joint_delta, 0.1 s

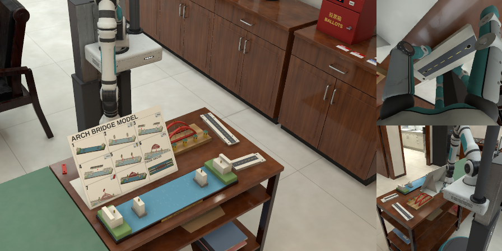R joints 31 38 129 1 13 149, 385 -195 52, 0 0 -100, -100 2 0, 64, tips 0 -40 146, 102 -33 138, 23 33 146, -23 33 146, -103 -34 138. Torso joints 767. Base. Camera 1850 -913 1310, -64 50 -58, 59 81 5

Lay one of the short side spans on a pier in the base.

R494396528495577511485t500515495i494502504m492488496r506488496l503501502
